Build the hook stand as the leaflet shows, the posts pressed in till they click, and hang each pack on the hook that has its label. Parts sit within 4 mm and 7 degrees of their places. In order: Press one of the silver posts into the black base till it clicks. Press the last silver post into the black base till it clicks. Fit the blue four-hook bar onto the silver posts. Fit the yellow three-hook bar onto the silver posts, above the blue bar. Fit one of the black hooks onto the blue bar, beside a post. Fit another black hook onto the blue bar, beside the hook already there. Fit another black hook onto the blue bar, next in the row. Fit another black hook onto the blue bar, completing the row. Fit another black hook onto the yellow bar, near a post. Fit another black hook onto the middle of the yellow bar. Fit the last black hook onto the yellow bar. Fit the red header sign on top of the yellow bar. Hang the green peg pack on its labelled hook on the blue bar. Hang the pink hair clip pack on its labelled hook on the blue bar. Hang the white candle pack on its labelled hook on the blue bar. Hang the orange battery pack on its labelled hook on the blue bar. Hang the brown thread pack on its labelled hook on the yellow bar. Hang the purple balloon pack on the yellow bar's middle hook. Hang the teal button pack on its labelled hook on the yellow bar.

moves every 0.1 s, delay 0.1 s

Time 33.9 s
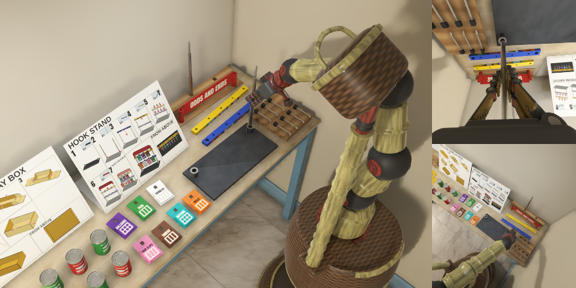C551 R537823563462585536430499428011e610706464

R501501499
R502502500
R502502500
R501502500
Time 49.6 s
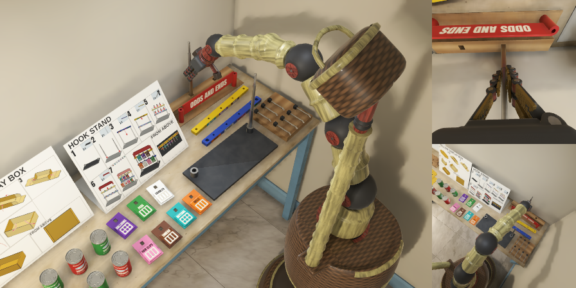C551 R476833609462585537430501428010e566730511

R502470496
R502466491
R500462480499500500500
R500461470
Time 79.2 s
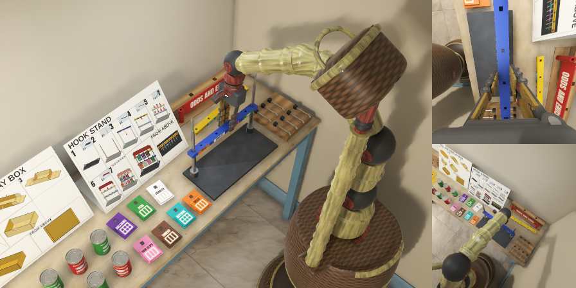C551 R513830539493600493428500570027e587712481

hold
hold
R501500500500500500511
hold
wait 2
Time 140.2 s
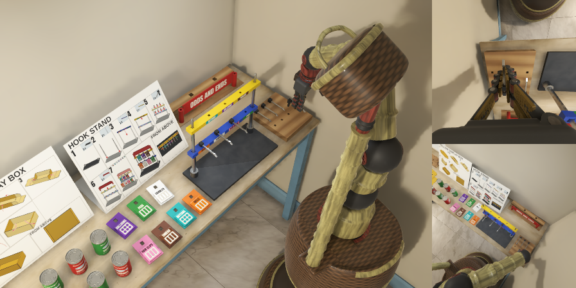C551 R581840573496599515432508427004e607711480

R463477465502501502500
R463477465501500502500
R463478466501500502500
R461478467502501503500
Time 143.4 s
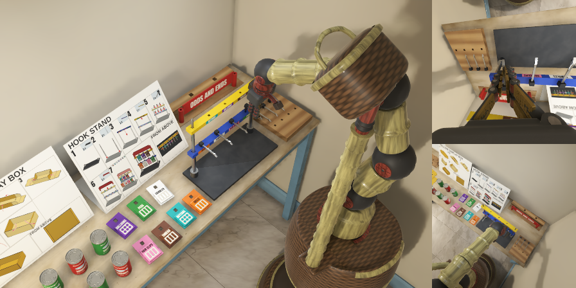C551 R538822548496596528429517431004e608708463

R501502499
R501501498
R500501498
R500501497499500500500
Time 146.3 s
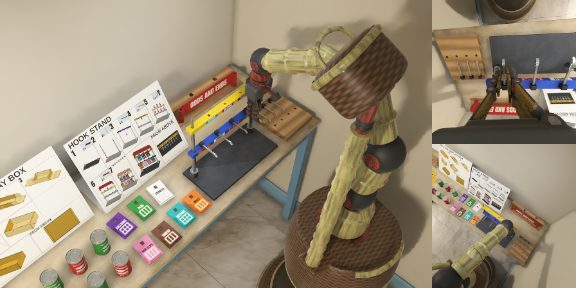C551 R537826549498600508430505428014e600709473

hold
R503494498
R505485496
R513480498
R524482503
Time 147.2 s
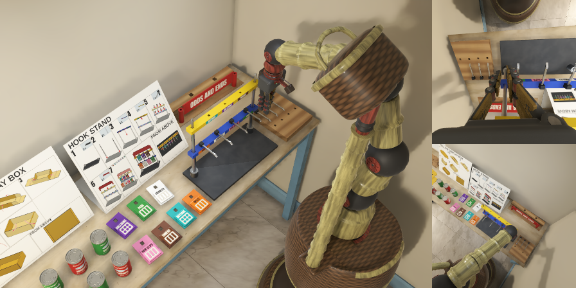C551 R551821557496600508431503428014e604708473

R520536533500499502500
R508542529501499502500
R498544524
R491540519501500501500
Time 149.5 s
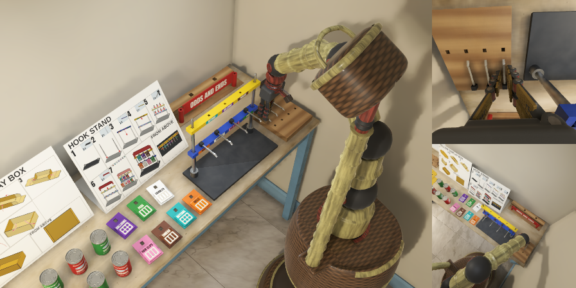C551 R552859578492599507432500427014e592721502

hold
hold
R501498500500500500486
hold
hold
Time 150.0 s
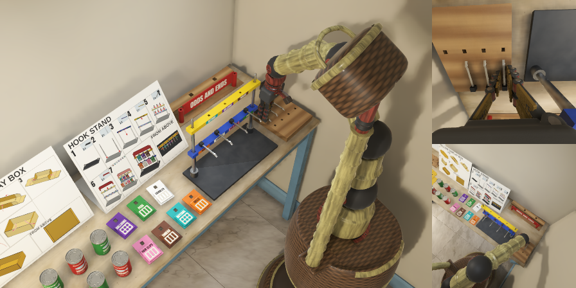C551 R552859579492599507432500427014e592721502

R501499499
hold
hold
hold
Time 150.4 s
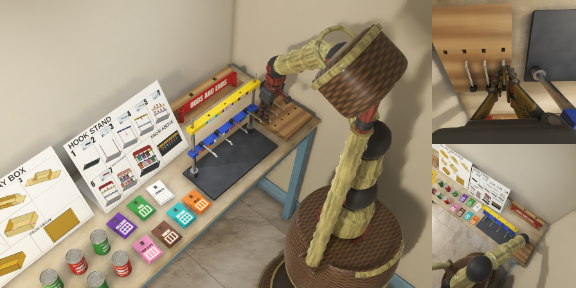C551 R552859578492599507432500427005e592721502

hold
hold
hold
R501497499
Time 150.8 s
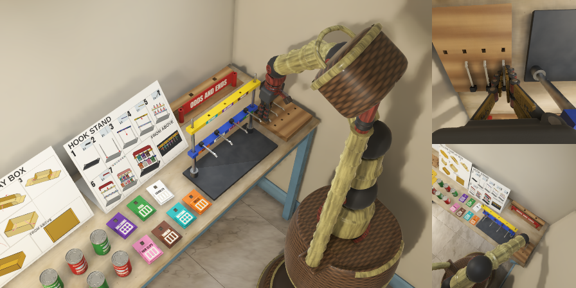C551 R552859578492599507432500427004e592721502

R501490499
R501482499
R501477499
R502476498
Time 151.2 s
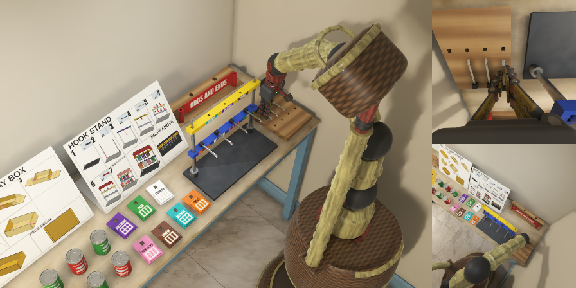C551 R552853578492599508432500427004e594719499

R507473496502501501500
R512468492504501501500
R517462485507501502500
R519458479508501502500
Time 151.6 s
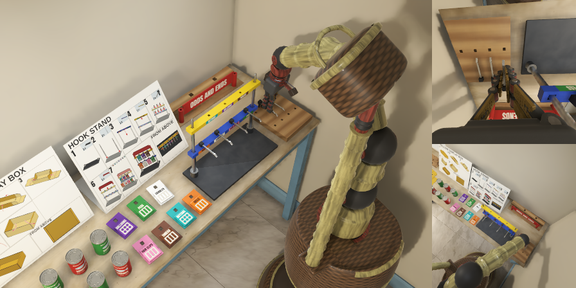C551 R556841575490599514431503428004e600713487

R512456473505501502500
R502457469
R492460467497500499500
R486461465495499498500
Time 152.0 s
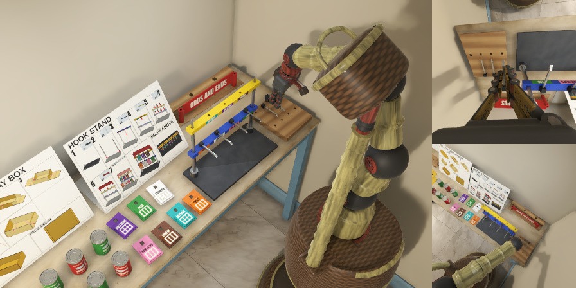C551 R559825564489598519430506429004e607708471

R484461463495499498500
R484461463495499499500
R482463462
R478466463497500500500
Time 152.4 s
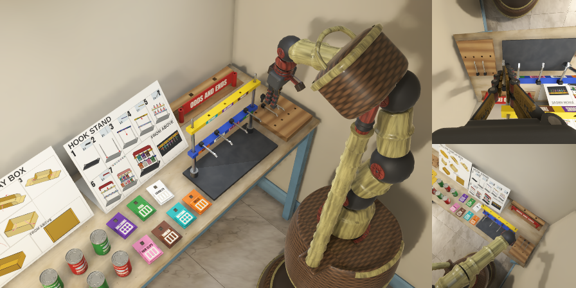C551 R551807547491599513431503428004e614705457

R474469462497500500500
R470472463
R466476464500500501500
R463479465501500501500
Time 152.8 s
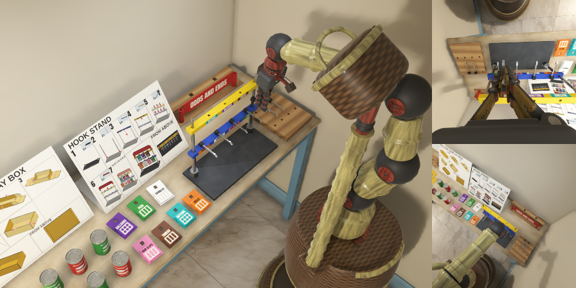C551 R538796531492599513431503428004e619705453

R461482465502500502500
R459485466502500502500
R458487467503501502500
R458488469503501502500
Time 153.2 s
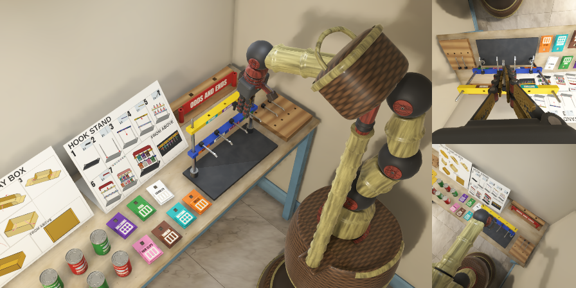C551 R524790519491598517430505429004e619705454

R461491477503500502500
R465495486502500502500
R474499497
R484501505
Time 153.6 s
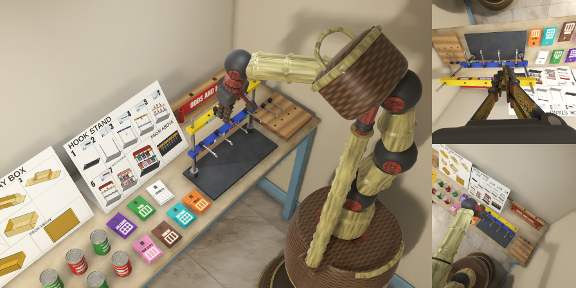C551 R507788511489597521429508430004e611704459

R493501505
R499499502
hold
hold
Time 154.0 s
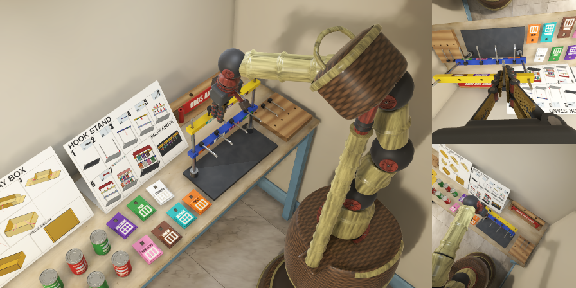C551 R505788512489597521429507430004e609704459

hold
hold
hold
hold
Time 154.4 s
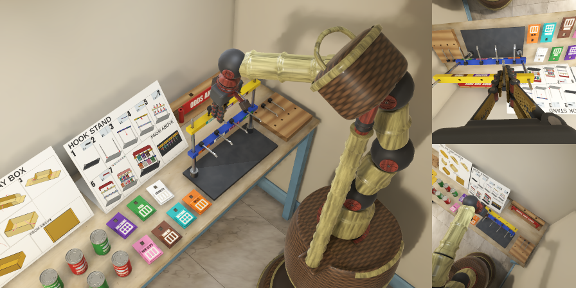C551 R504788512489597521429507429004e609704460

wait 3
R501499500501500500500
R500500500502500499500
R500502501504501497500
R500503501
R500504500
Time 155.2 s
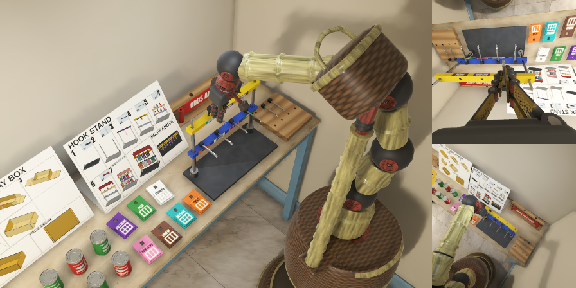C551 R504789513492597524429511430004e607705460

R501503499
R502502499
R501501499
R501501498
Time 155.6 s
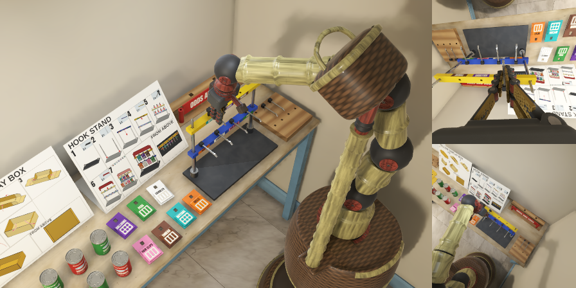C551 R504791513491596525429512431004e607705460

R500501498
R500501497499500500500
R502501497497499501500
R504501498496499502500
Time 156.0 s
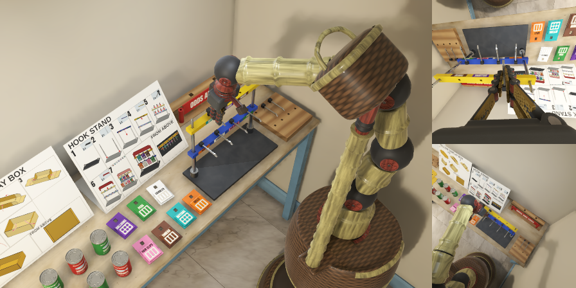C551 R503791512491596525429511431004e607705460

R505501499495499502500
R505500501494499501500
R503498502493499499500
R502498502492499497500
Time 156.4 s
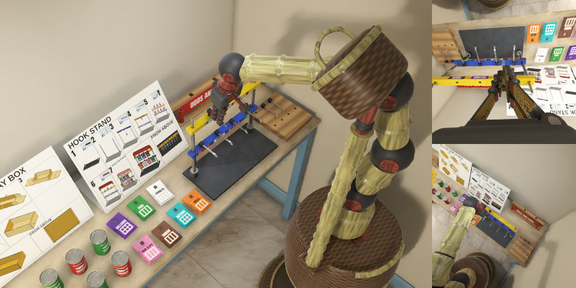C551 R504791512488598518430504429004e608705460

R501498503492500496500
R500500503493500496500
R500502503495500497500
R501502502497500498500
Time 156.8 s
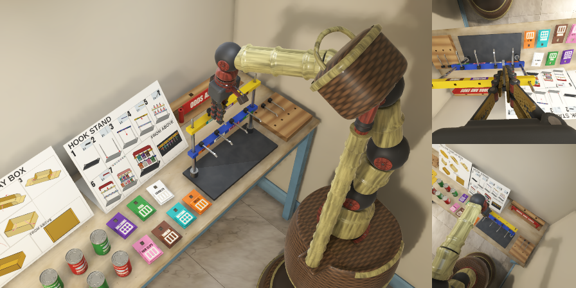C551 R504792514493599508430501429004e602705463

R501503501498500499500
R501504500499500499500
R501504500
hold
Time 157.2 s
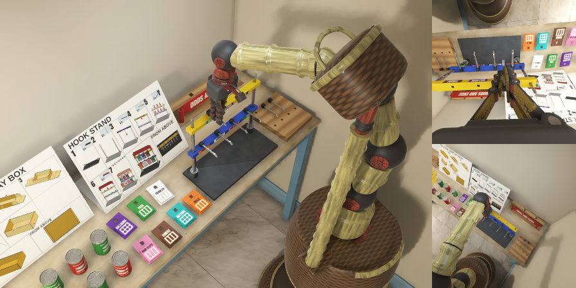C551 R504793514495600505430500429004e600705465

hold
hold
R502499500500500500510
R502499500500500500508
hold
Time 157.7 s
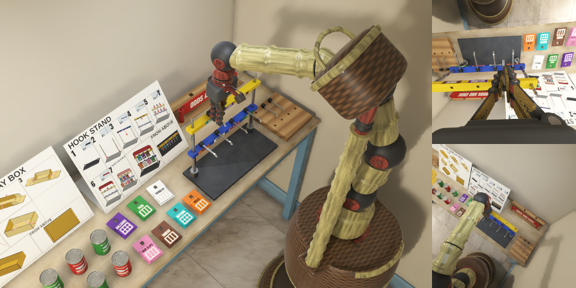C551 R504794514495600505430500429006e600705465

hold
R501498499
hold
R502494499
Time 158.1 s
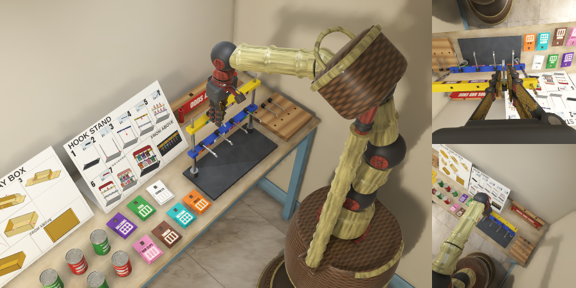C551 R504794514495600505430500429014e600705465

R504487498
R510481498
R518481501
R526489510501499501500
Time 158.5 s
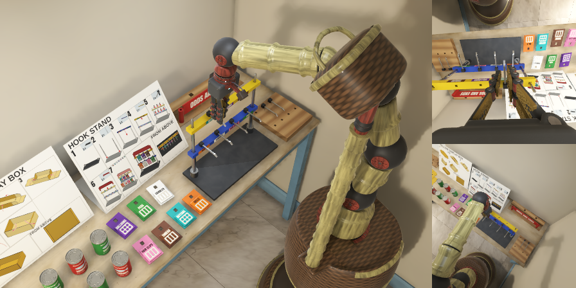C551 R507788514495600505430500429014e604704463

R531504523
R533516530
R535524530500500500500
R536526527501500500500
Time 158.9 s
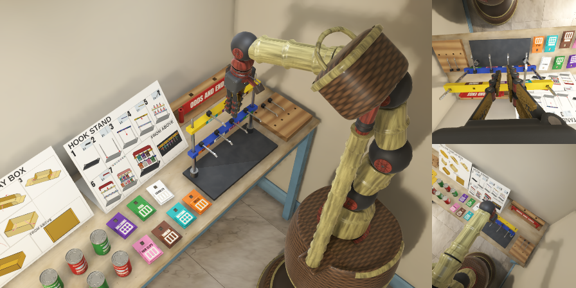C551 R520794525494600505431499428014e609704461

R537526526
R537526526502499500500
R537528527
R537528527
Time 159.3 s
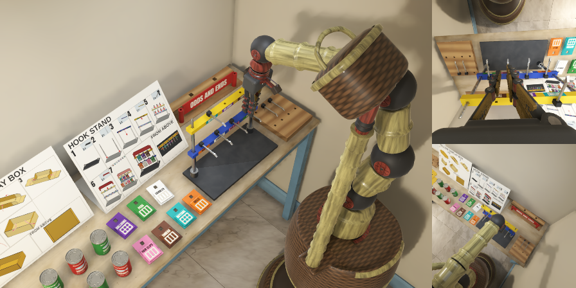C551 R536806536493600506431500427014e611705461

R536528528501500500500
R534528529
R531530530
R527531533
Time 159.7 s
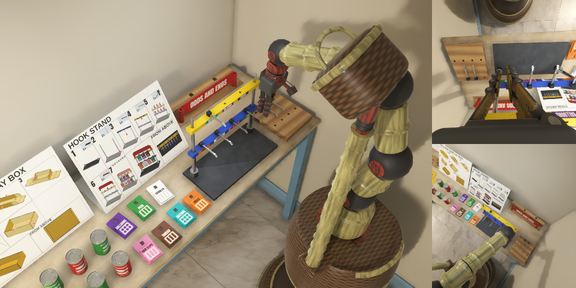C551 R550818548492600506432499427014e609706465

R523532535
R520532537
R516533538
R512533539502500500500
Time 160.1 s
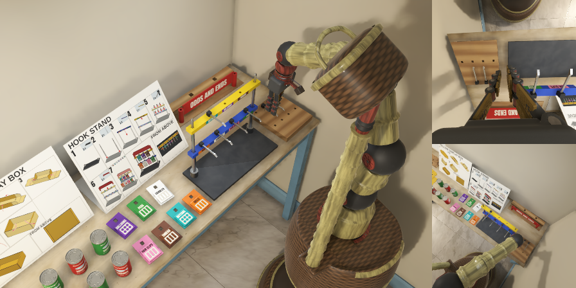C551 R558832564492600506431499427014e603710479

R509533539
R507530537
R504526533
R503521526
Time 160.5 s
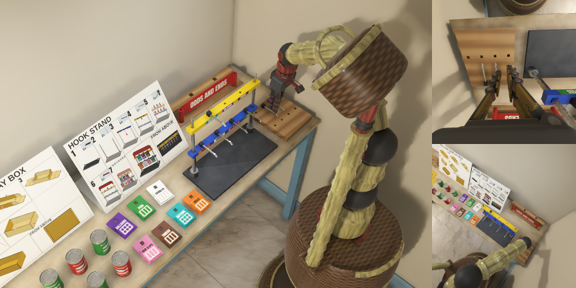C551 R561846579492599506432499427014e598716495

R502515518
R502508510
R501502504
hold
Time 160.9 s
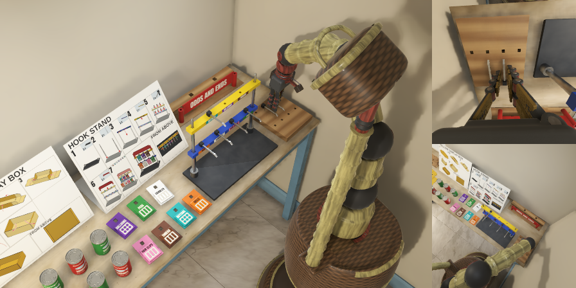C551 R561850585492599507431500427014e597719501

hold
hold
R500499500
hold
hold
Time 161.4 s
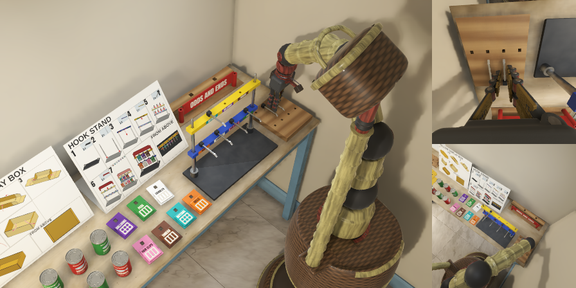C551 R561851585492599508431500427014e597719501

hold
hold
hold
R500499498
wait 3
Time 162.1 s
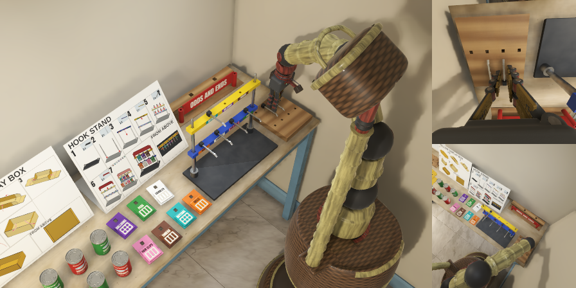C551 R561851585492599508431500427014e597719501

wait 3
R500504501
R498511502
R497515503
R497514503
R498512502500499500500
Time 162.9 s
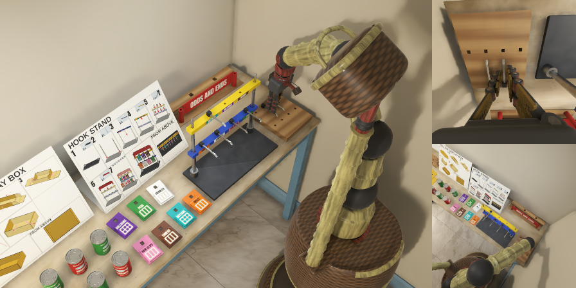C551 R560856586493599507431500427014e595721505

R499509501
hold
hold
hold
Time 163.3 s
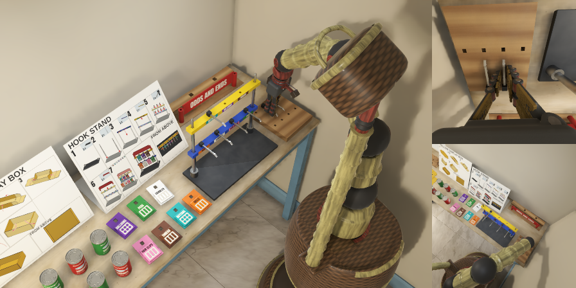C551 R559859586493599507432500427014e594723507

R501499499500500500486
hold
hold
hold
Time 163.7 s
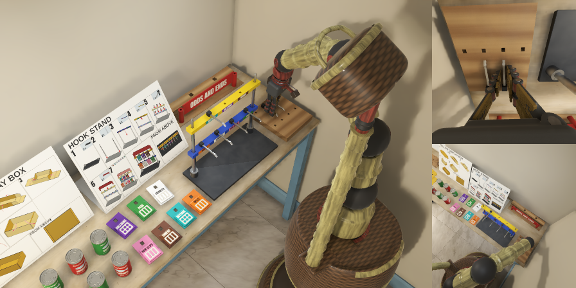C551 R559859586493599507432500427013e594723507

hold
hold
hold
hold
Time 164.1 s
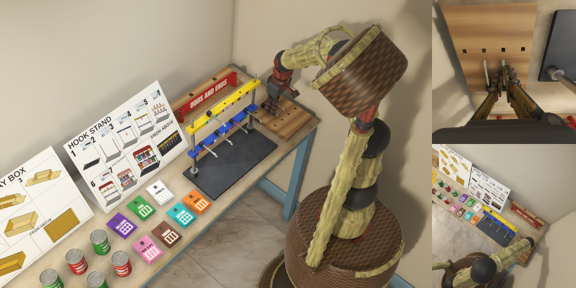C551 R559859586493599507432500427005e594723507

R500494499
R500486499
R501479499
R501476499
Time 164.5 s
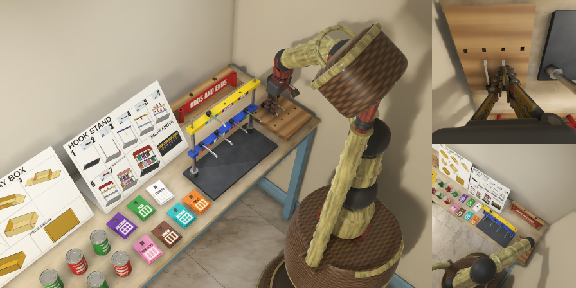C551 R559856586493599507432500427004e595721504

R501474496501501501500
R500471490502501501500
R500467481504501501500
R499463472506501502500
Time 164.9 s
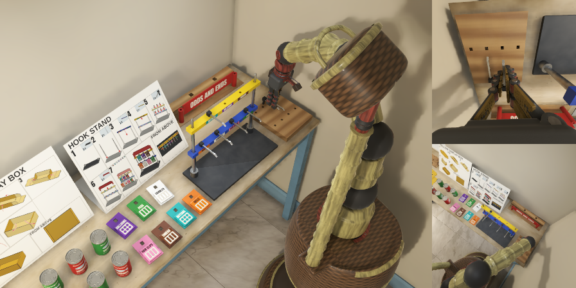C551 R559845584492599510431501427004e599715494

R498459466505501502500
R498458464
R498458465498500499500
R498459466496499499500
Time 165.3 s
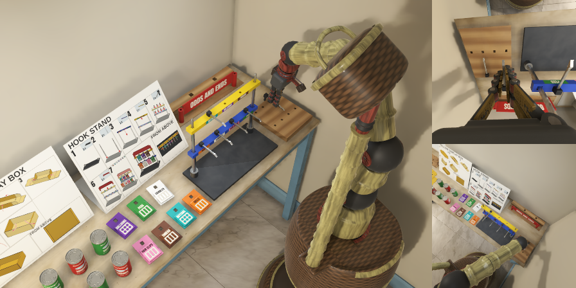C551 R558828569490598516430505428004e606709474

R497459465495499499500
R496458465496499499500
R492459464
R487462464498500500500
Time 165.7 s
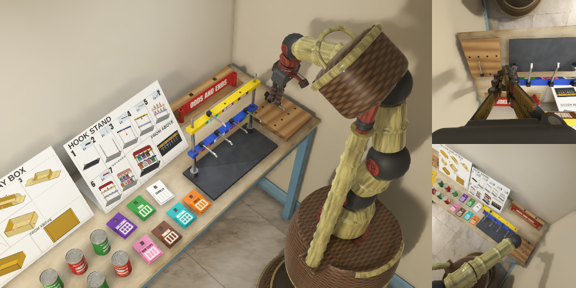C551 R557811555491599512431503427004e612706460

R480465464
R473468465499500500500
R468472467501500501500
R463477468502501502500
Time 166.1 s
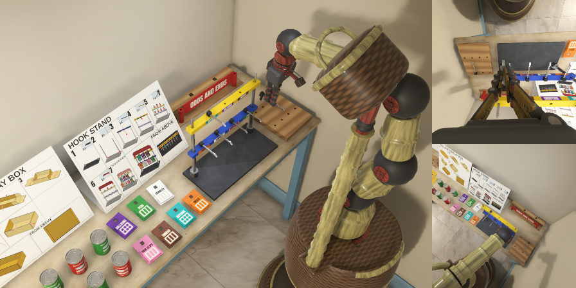C551 R547797540492599512431503428004e618705452

R461480469503501502500
R459481470504501502500
R460484476504500502500
R463489484503500502500
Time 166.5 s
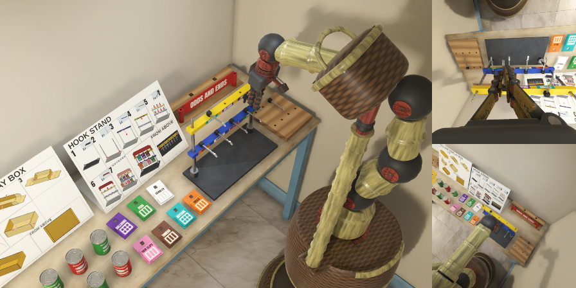C551 R533790528491598518430506429004e620705452

R470495495501500502500
R480499503
R489500506
R497500503
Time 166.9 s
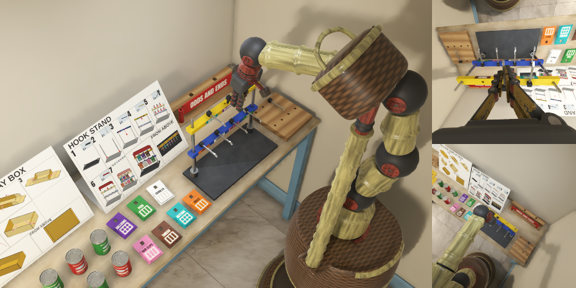C551 R519788526489597520430507429004e614704457

hold
hold
hold
hold
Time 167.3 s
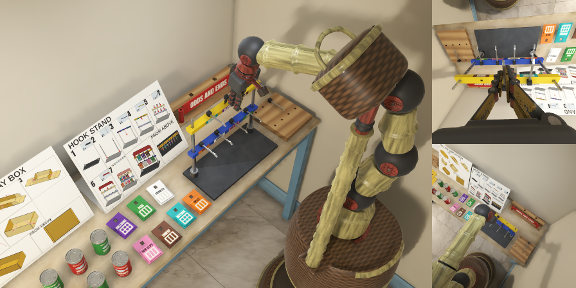C551 R518788526489597521430507429004e614704457

hold
hold
R502498500
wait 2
R502498500
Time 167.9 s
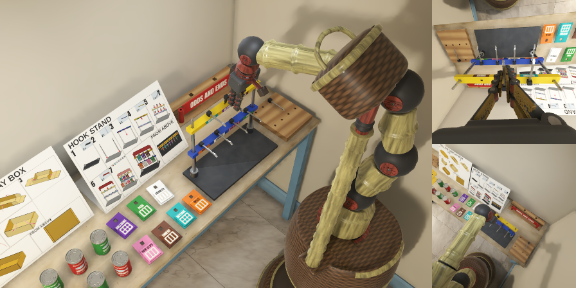C551 R518788526489597520430507429004e614704457

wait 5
R501500500501501500500
R500501501503501498500
R498502502504501497500
R498503502
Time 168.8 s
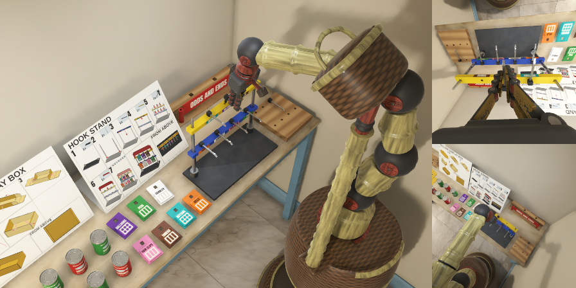C551 R518789526490597522429509430004e614704457

R501504501
R502503500
R502501499
R501501498
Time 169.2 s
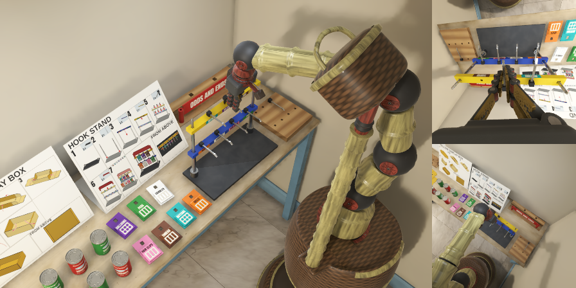C551 R517791527492597525429512430004e613705458

R500501498
R500501497499500500500
R501501497498500501500
R503501497497499502500
